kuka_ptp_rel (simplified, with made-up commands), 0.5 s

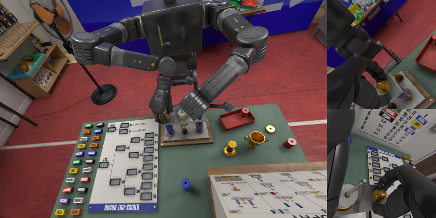R joints 109 19 -112 112 69 -88 123, 448 -69 1067, 0 1 -100, 87 -50 0, 31, tips 15 24 124, 23 69 126, 6 69 125, -10 40 66, -21 39 59. L joints 94 11 -100 62 123 -112 -136, 447 81 1066, 0 0 -100, 99 -17 0, 31, tips 15 -24 124, 24 -70 126, 6 -70 125, -10 -40 66, -21 -39 60. Torso joints 387. Base. Camera 828 28 1641, -59 -15 -80, -1 98 -18

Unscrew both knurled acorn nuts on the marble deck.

R: PTP_REL {A1 -0.03, A2 0.67, A3 -0.13, A4 0.59, A5 -1.03, A6 1.32, A7 -2.00}
R: GRIP(21.5)
R: SET_thumb({thumb_x 0.1, thumb_y 4.8, thumb_z 0.0})
R: SET_index({index_x 0.0, index_y -5.9, index_z 0.0})
R: SET_middle({middle_x 0.0, middle_y -4.1, middle_z 0.0})
L: PTP_REL {A1 -0.18, A2 0.31, A3 0.26, A4 -0.18, A5 0.52, A6 0.47, A7 1.59}
L: GRIP(22.7)
L: SET_thumb({thumb_x 0.0, thumb_y -3.7, thumb_z -0.4})
L: SET_index({index_x -0.1, index_y 6.1, index_z 0.0})
L: SET_middle({middle_x 1.0, middle_y 5.4, middle_z 0.0})
